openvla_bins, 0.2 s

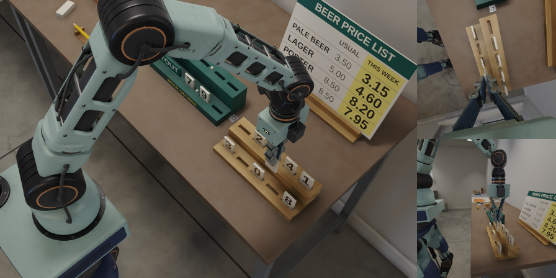R 153 38 1152, -1 53 85, 74 -56 36, 5. Base. Camera 1145, 1 -54 -84

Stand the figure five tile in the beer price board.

111 103 145 128 128 128 0 128 128 128
